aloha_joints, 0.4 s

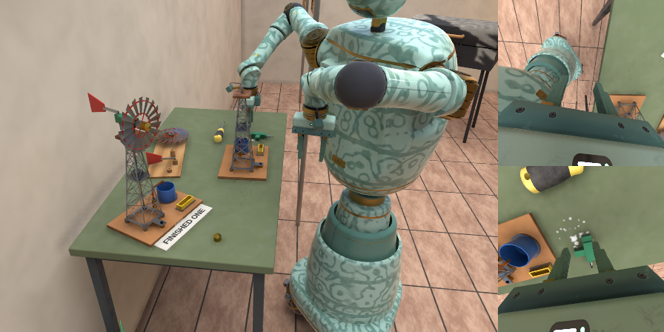R joints 69 116 -101 128 -121 62 37, 194 -500 76, -2 0 -100, -61 -79 1, 42. L joints 114 9 -105 130 119 -85 9, 275 11 191, 1 1 -100, 71 -71 0, 50. Torso joints 298. Base. Camera 895 768 729, -42 -75 -51, -88 48 0
[1.993, 0.152, -1.830, 2.272, 2.069, -1.487, 0.149, 0.45, 1.197, 2.027, -1.763, 2.242, -2.120, 1.081, 0.647, 0.38, 0.298, 0.000, 0.000, 0.000]

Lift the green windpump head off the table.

[1.990, 0.152, -1.833, 2.271, 2.065, -1.487, 0.149, 0.45, 1.221, 2.067, -1.867, 2.226, -2.144, 1.003, 0.633, 0.38, 0.299, 0.000, 0.000, 0.000]
